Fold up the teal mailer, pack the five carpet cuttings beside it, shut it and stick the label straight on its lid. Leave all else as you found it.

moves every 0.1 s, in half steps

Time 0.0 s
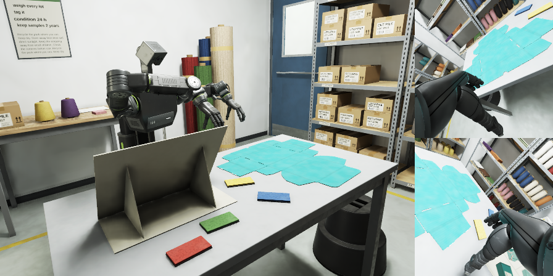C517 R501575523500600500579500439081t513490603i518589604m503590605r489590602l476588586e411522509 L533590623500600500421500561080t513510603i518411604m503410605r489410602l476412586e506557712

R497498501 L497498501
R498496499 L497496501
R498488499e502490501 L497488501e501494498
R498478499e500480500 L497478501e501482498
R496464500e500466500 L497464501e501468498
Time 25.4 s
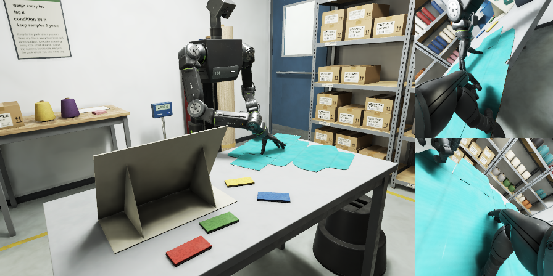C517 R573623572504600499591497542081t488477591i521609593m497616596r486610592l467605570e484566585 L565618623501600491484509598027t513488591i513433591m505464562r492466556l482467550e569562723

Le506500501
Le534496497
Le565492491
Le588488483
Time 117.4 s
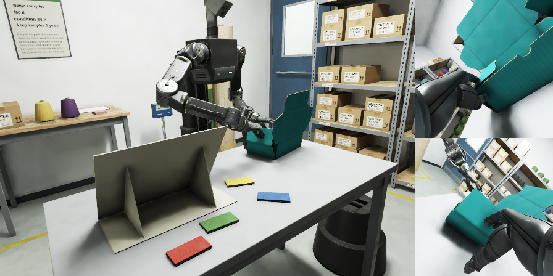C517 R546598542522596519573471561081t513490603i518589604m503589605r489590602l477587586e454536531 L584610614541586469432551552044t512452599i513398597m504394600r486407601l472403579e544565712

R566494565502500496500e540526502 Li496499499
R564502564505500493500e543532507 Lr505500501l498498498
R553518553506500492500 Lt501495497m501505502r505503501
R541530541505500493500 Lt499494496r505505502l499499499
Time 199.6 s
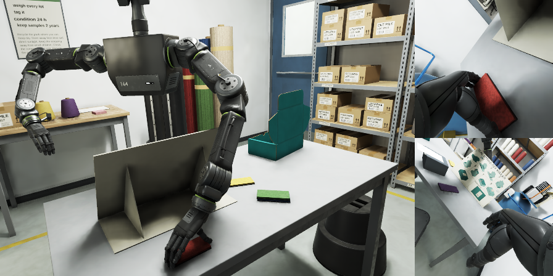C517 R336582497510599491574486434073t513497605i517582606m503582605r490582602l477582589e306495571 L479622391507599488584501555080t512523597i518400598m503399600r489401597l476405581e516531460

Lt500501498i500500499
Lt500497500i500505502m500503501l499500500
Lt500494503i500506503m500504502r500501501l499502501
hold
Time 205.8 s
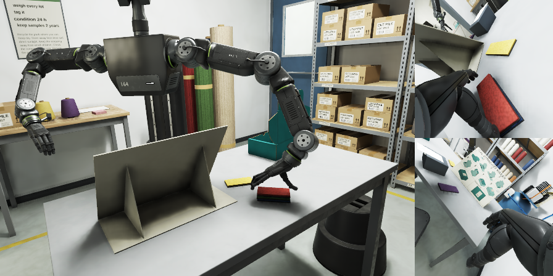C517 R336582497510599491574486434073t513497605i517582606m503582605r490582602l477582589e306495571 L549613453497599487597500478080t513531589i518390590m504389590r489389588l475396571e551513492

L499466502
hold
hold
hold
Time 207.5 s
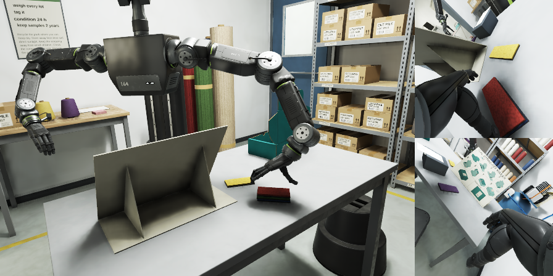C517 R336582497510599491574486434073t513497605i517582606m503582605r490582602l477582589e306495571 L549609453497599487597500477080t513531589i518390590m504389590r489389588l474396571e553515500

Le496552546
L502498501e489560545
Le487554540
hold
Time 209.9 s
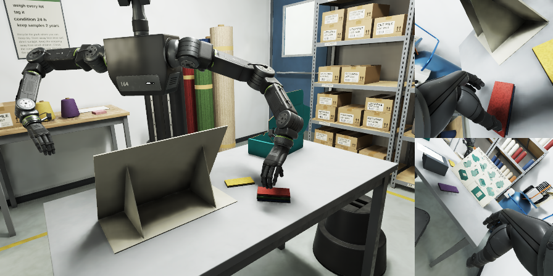C517 R336582497510599491574486434073t513497605i517582606m503582605r490582602l477582589e306495571 L549605454511599501576491565076t513505605i518417605m504416605r489416602l477418589e552525530

L500500500498452506500e476538542
L500502500497452507500e472542540
L502504501497452507500e468544539
L501504503497454507500
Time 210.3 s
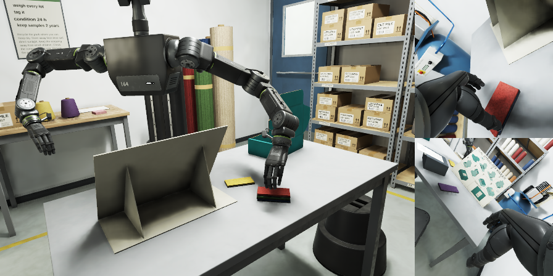C517 R336582497510599491574486434073t513497605i517582606m503582605r490582602l477582589e306495571 L549605454507600502556494582075t513505605i518417605m504416605r489416602l477420590e548531537

L501504503494454508500e467538536
L500504500494454508500e464542534
L499506502494452508500
L500504500494454508500
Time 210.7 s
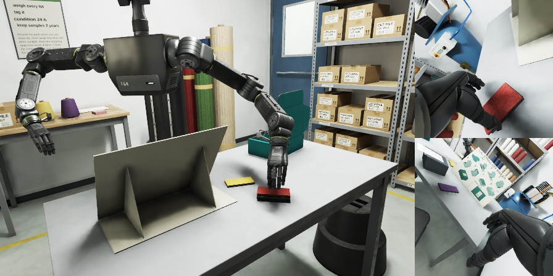C517 R336582497510599491574486434073t513497605i517582606m503582605r490582602l477582589e306495571 L549606454502600501534499594075t513505605i518417605m504416605r489416602l477420590e543537542

L500502500496466505500
hold
hold
hold
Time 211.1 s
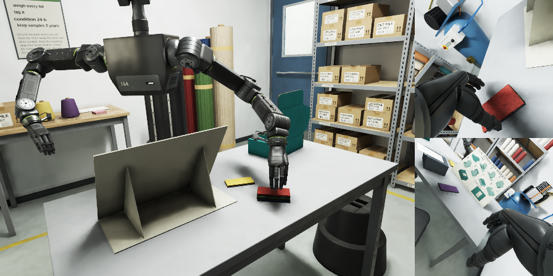C517 R336582497510599491574486434073t513497605i517582606m503582605r490582602l477582589e306495571 L549606454500600500523500597075t513505605i518417605m504416605r489416602l477420590e541539545

hold
hold
L502526501502502501500
L502552501
L502564501500504500500
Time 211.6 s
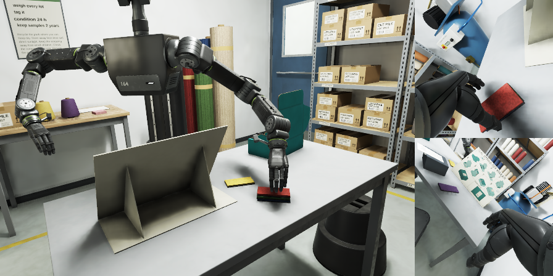C517 R336582497510599491574486434073t513497605i517582606m503582605r490582602l477582589e306495571 L549609454500600500523500597075t513505605i518417605m504416605r489416602l477420590e540540543

L502562501
L500552500500502500500
L500542500
L499528502
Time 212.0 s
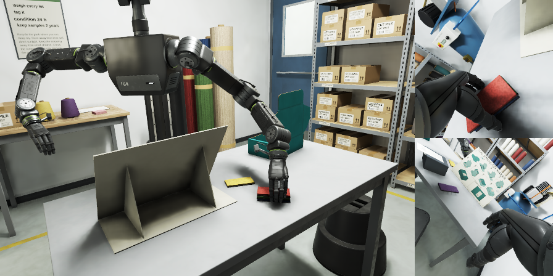C517 R336582497510599491574486434073t513497605i517582606m503582605r490582602l477582589e306495571 L549618454500600500524500597075t513505605i518417605m504416605r489416602l477420590e538544541

hold
hold
hold
hold
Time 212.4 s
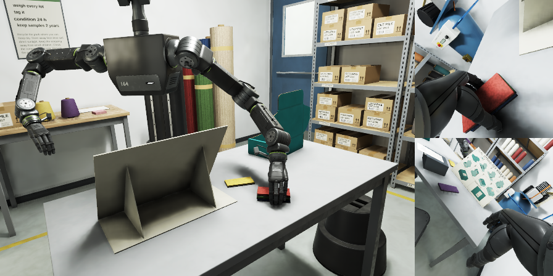C517 R336582497510599491574486434073t513497605i517582606m503582605r490582602l477582589e306495571 L549620454500600500524500597076t513505605i518417605m504416605r489416602l477420590e538545540

Lt500495500i500507500m500506500r500506500l500506502
Lt500489500i500513500m500512500r500511500l500512502
Lt500489500i500513500m500512500r500512500l500511501
Lt500490499i500511500m500513500r500512500l500503500
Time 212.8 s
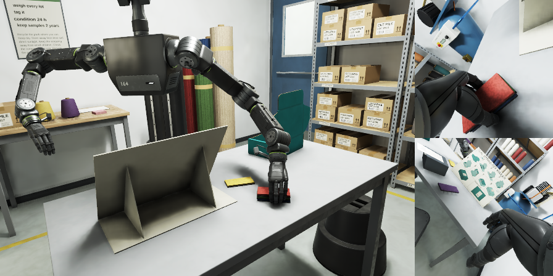C517 R336582497510599491574486434073t513497605i517582606m503582605r490582602l477582589e306495571 L549620454500600500524500597054t513495605i518429605m504426605r489428602l477432592e538545540

Lt500491499i500506500m500510500r500505500l500502500
Lt500502500i500501500m500505500r500505500
Lt500498500m500499500r500501500l500503500
Lt500492500i500504500m500501500
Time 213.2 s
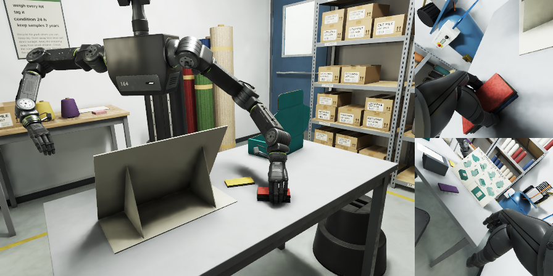C517 R336582497510599491574486434073t513497605i517582606m503582605r490582602l477582589e306495571 L549620454500600500524500597052t513495604i518430605m504430605r489432602l477433592e538545540

Lt500484499i500506500m500502500r500501500
Lt500482499i500509500m500503500
Lm500504500l500501500
Li500510499l500501500
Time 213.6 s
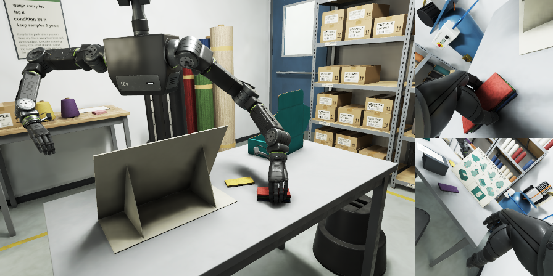C517 R336582497510599491574486434073t513497605i517582606m503582605r490582602l477582589e306495571 L549620454500600500524500597049t514492605i518430605m504430605r489431602l477433592e538545540

Lm500505499
Lr500503500
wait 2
L498482504500498500500
L493462512500496500500
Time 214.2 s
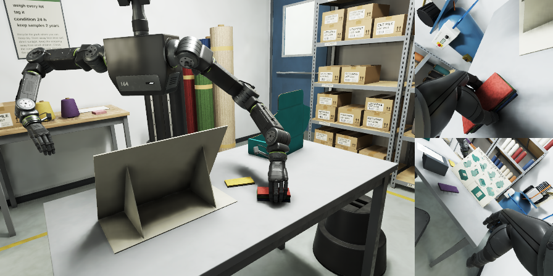C517 R336582497510599491574486434073t513497605i517582606m503582605r490582602l477582589e306495571 L549619454500600500524500597049t514493605i518431605m504431605r489431602l477433592e538545540

L472450536500488500500
L450448561500478500500t499483498m500504500
L434454583499472502500
L425462594499466502500e417502619
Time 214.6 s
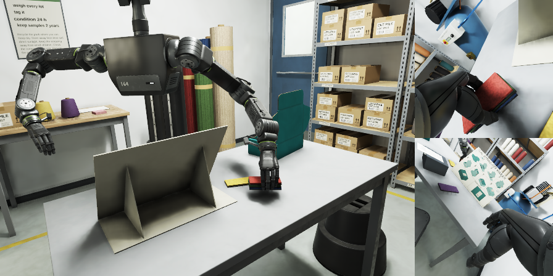C517 R336582497510599491574486434073t513497605i517582606m503582605r490582602l477582589e306495571 L541611464500600500513500599049t513493605i518431605m504431605r489431603l477433592e535541552

L421476599500464500500e390512616
L420490601500464500500e369516609
L418504600500462500500e353514600
L422512595500464500500e350508586
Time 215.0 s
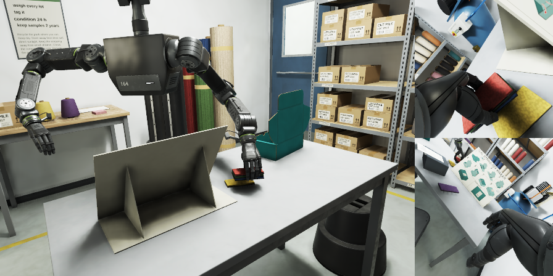C517 R336582497510599491574486434073t513497605i517582606m503582605r490582602l477582589e306495571 L529610480500600500493500600049t513493605i518431605m504431605r489431603l477433592e517544570

L442510569500474500500e386502558
L468506541
hold
hold
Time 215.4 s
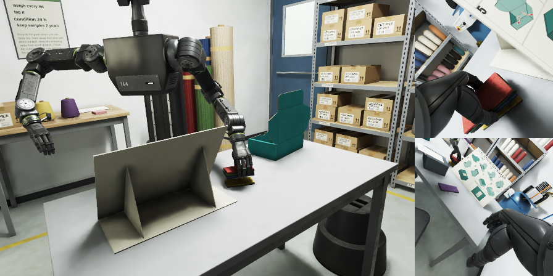C517 R336582497510599491574486434073t513497605i517582606m503582605r490582602l477582589e306495571 L523611487500600500484500599049t513493605i518431605m504431605r489431603l477433592e502544578

hold
hold
L500500500
hold
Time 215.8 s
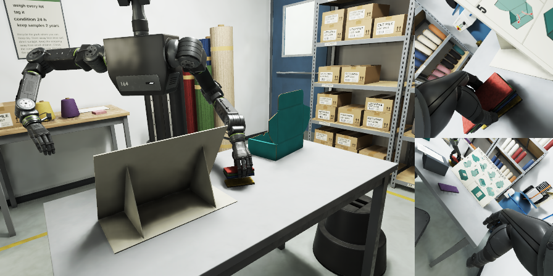C517 R336582497510599491574486434073t513497605i517582606m503582605r490582602l477582589e306495571 L523611487500600500484500599049t513493605i518431605m504431605r489431603l477433592e502544578

L501508498
L502522496
L502532494
L502538496
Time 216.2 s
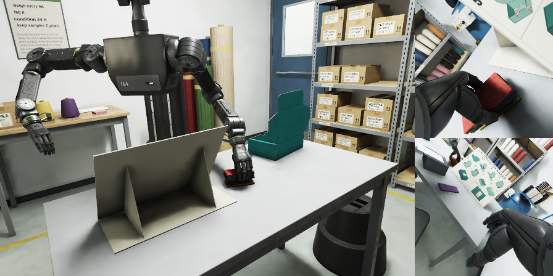C517 R336582497510599491574486434073t513497605i517582606m503582605r490582602l477582589e306495571 L523614487500600500484500599049t513493605i518431605m504431605r489431603l477433592e502545577

L501532498
Lt498483498l501501500
hold
hold
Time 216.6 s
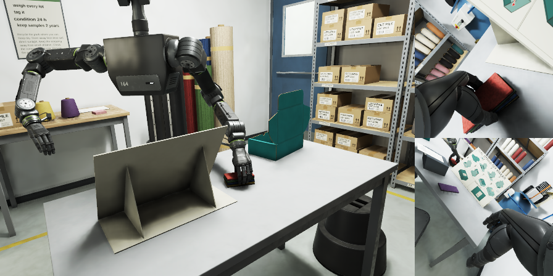C517 R336582497510599491574486434073t513497605i517582606m503582605r490582602l477582589e306495571 L523618487500600500484500599049t512493605i518431605m504431605r489431603l477433592e502546576

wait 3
L503502499
L503502497
hold
hold
Lt500483498r501503499
hold
hold
Lt500491500i500504500m500502500r500501500l500501500
Lt500499500i500499500m500499500r499500500l500499500
Lt500501500r500499500
Lt500501500i500498500m500498500r500498500l500498500
Lt500502500i500498500m500498500r500497500l500497500
Lt500502500i500497500m500497500r500497500
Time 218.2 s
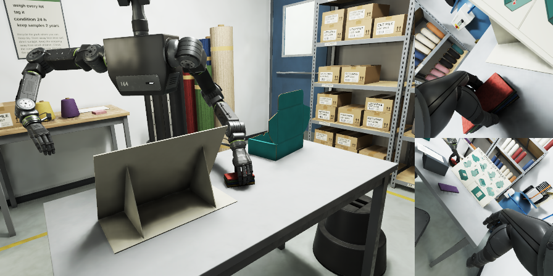C517 R336582497510599491574486434073t513497605i517582606m503582605r490582602l477582589e306495571 L523618486500600500484500599054t513496604i518429605m504429605r489429602l477431592e502546575

Lt500508500i500491500m500491500r500490500l500489498
Lt500506500l500489498
Lt500504500
hold
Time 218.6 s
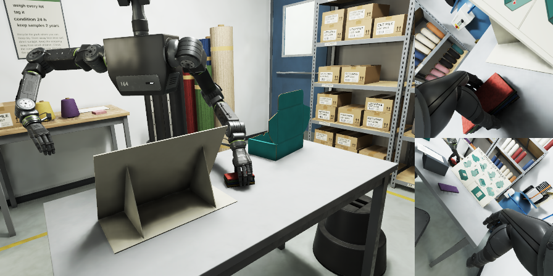C517 R336582497510599491574486434073t513497605i517582606m503582605r490582602l477582589e306495571 L523618486500600500484500599069t512502605i518421605m504420605r489420602l477421590e502546575

Lt500499500
Ll499498499
L500506500
L500514500
L500516500
hold
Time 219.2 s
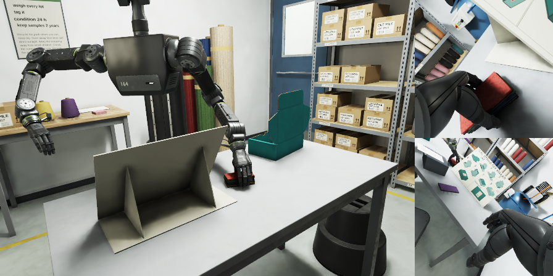C517 R336582497510599491574486434073t513497605i517582606m503582605r490582602l477582589e306495571 L523619486500600500484500599068t513501605i518420605m504420605r489420602l477421590e502547575

L502508501
hold
hold
hold
Lt500495500i500506500m500506500r500506500l500506501
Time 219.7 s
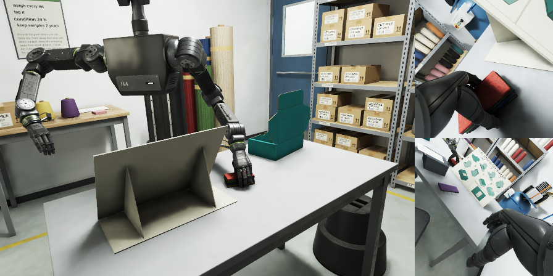C517 R336582497510599491574486434073t513497605i517582606m503582605r490582602l477582589e306495571 L523620486500600500484500599068t513501605i518420605m504420605r489420602l477421590e502547575

Lt500489500i500512500m500512500r500511500l500511501
Lt500488500i500512500m500512500r500512500l500508501
Lt500489500i500505500m500511500r500505500l499502499
Lt500501500i500499500m500505500r500505500l499501499
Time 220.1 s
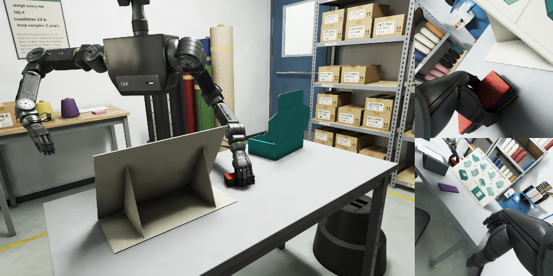C517 R336582497510599491574486434073t513497605i517582606m503582605r490582602l477582589e306495571 L523620486500600500484500599051t513494605i518430605m504430605r489430602l477431592e502547575

Lt500497500i500502500m499500500r500501500l500503500
Lt500491500i500506500m500501500l500503500
Lt501483499i500508500m500502500r500501500
Lm500503500
Lt501483498i499508499m500504499r500502500
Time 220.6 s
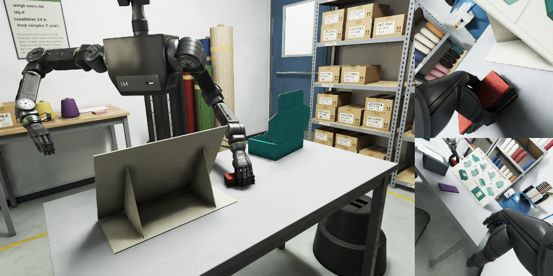C517 R336582497510599491574486434073t513497605i517582606m503582605r490582602l477582589e306495571 L523620486500600500484500599050t513493605i518431606m503430605r489431602l477433592e502547575

Li499509499m500505499l500502500
Lt500484498
Li500509499
hold
hold
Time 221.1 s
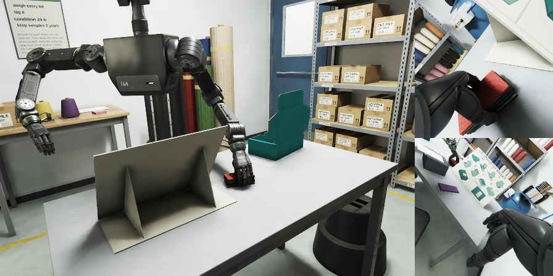C517 R336582497510599491574486434073t513497605i517582606m503582605r490582602l477582589e306495571 L523620486500600500484500599049t513493604i518431605m503431605r489431602l476434592e502547575

L503478499
L503448497
L509410495
L512382492
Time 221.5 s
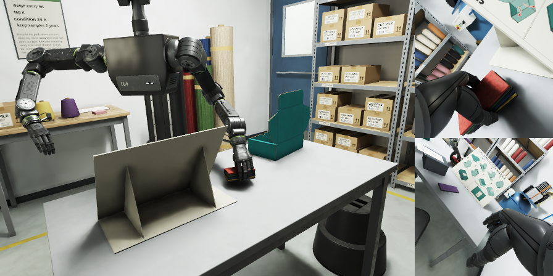C517 R336582497510599491574486434073t513497605i517582606m503582605r490582602l477582589e306495571 L524611486500600500484500599049t513493604i518431605m503431605r489431602l476434592e503545576

L517366492t499484499l501502500
L517366490
L512400492
hold
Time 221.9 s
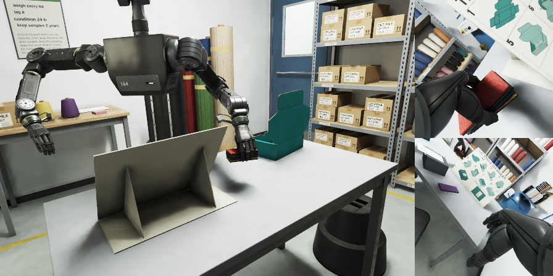C517 R336582497510599491574486434073t513497605i517582606m503582605r490582602l477582589e306495571 L526592485500600500484500599049t513493605i518431605m503431605r489431602l477434591e508538579

hold
hold
hold
L502498501
Lt498484498 B499500501
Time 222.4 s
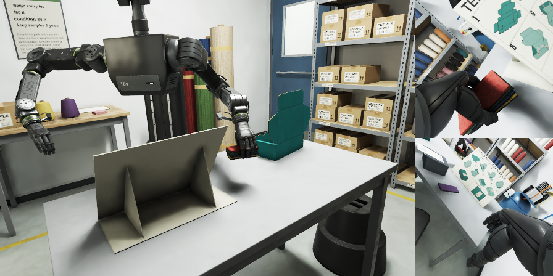C517 R336582497510599491574486434073t513497605i517582606m503582605r490582602l477582589e306495571 L526591484500600500484500599049t513493605i518431605m503431605r489431602l477434591e510537579

B493497507
B482493519
B470488532
B459483543
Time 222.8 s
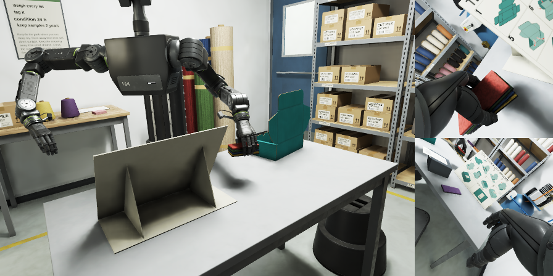C517 R338582498510599492578487438073t513497605i517582606m503582605r490582602l477582589e305495572 L529591496500600501479499598049t512493604i518431605m503431605r489431602l477434591e507537591

B450479552
B445477558
B443476560
B445476559
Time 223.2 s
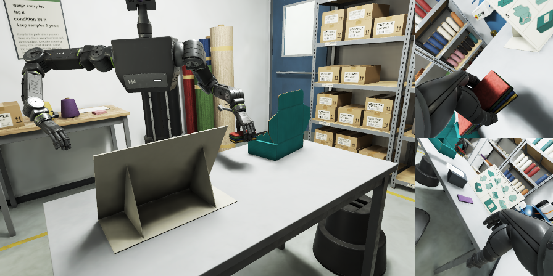C517 R345582509512599493587486452073t513497605i517582606m503582605r490582602l477582589e299495574 L533591539500600500463500593049t512493604i518431605m503431605r489431602l477434591e496537627

B450478554
B457482546
B466486536
B478491523
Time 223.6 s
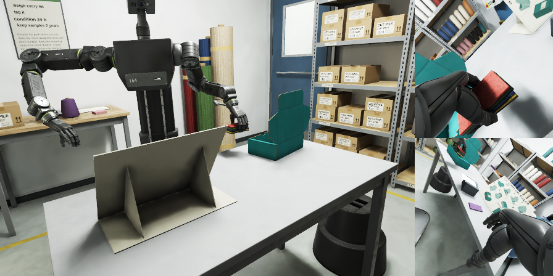C517 R348582518513599495593486465073t513497605i517582606m503582605r490582602l477582589e295495575 L531590573500600500450501587049t512493604i518431605m503431605r489431602l477434591e482537656

B491496510
hold
hold
hold
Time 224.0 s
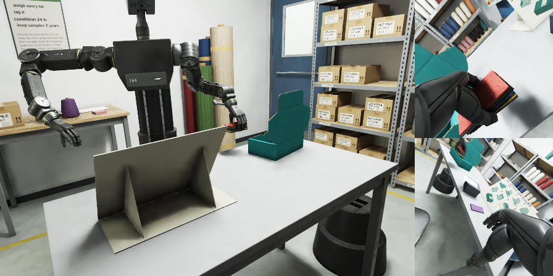C517 R349582517513599495593486467073t513497605i517582606m503582605r490582602l477582589e294496575 L531591576500600500448500586049t512493604i518431605m503431605r489431602l477434591e480537659

hold
hold
R541512491499490502500 L528500501500498500500t500484499l499501500
R585526475500480504500 L557502498500494500500
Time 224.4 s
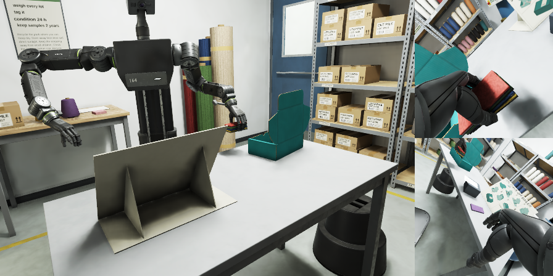C517 R350583518513599495594486468073t513497605i517582606m503582605r490582602l477582589e294496574 L531590577500600500448500586049t512493604i518431605m503431605r489431602l477434591e480537659

R620538464501472507500 L580504495500492500500
R632540461501468507500 L589504495500490500500
R636540462499468508500 L591504495500490500500e556520476
R635540464497466507500 L592502498500490500500e542538463
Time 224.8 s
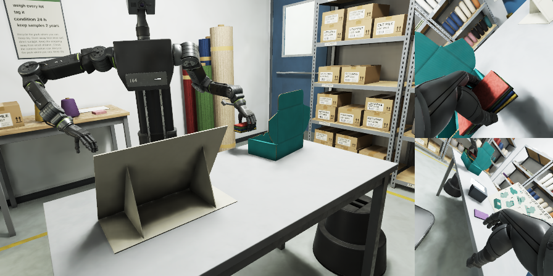C517 R369589512510599498598490484073t513497605i517582606m503582605r490582602l477582589e298512562 L544591576500600500444500583049t512493605i518431605m503431605r489431602l476434591e490539656

R635542464497466507500 L590502497500490500500e529554452
R636542462499466508500 L590502497500490500500e531550452
R636542462499468508500e598578398 L590502497501490498500e540536458
R636540462499468508500 L590502497499490497500l501501500
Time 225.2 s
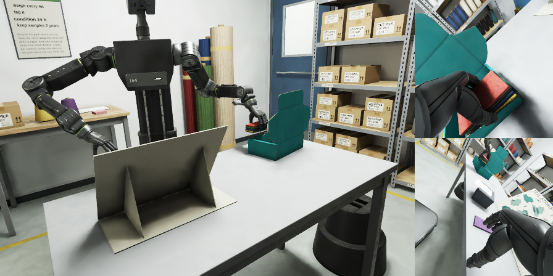C517 R390596506506600499600494502073t513497605i517582606m503582605r490582602l477582589e311528546 L558592575499600500440499580049t512493605i518431605m503431605r489431602l476434591e495546649

R635540464499466506500 L590502499499490497500
R636540467499466506500 L590502499499490497500
R634540466498466506500 L590502499501490498500
R627538467497468507500 L585500499500490500500
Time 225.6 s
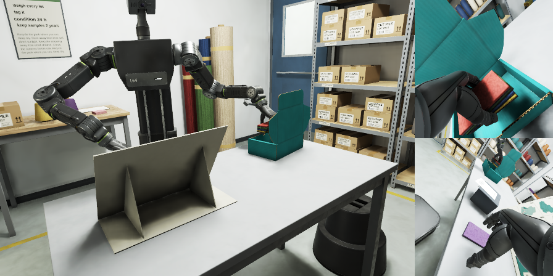C517 R411603499502600501598498521073t513497605i517582606m503582605r490582602l477582589e330537531 L573593575500600500436500577049t512493605i518431605m503431605r489431602l476434591e504547644

R592528478498476506500 L561498500
R552514490 L534498502
hold
hold
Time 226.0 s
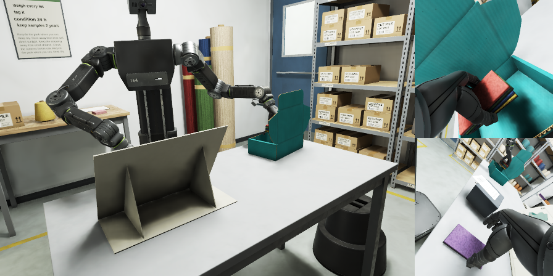C517 R423607496499600500595500531073t513497605i517582606m503582605r490582602l477582589e343540526 L581593574499600500434500575049t512493605i518431605m503431605r489431602l476434591e510547641

hold
hold
hold
hold
